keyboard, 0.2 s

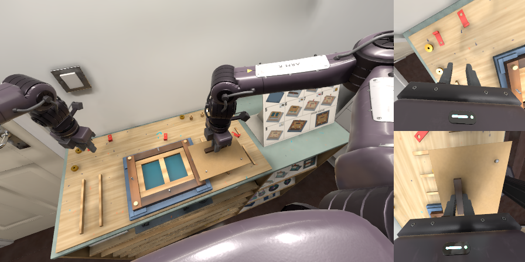R 72 528 343, 1 100 0, 35 0 -94, 15. L -414 532 338, -4 100 7, 99 5 -14, 30. Base. Camera 633, 0 78 62, 100 0 0

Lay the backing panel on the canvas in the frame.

R> a49 s10 x15 L> d8 f2 w49 i3 q18 l1
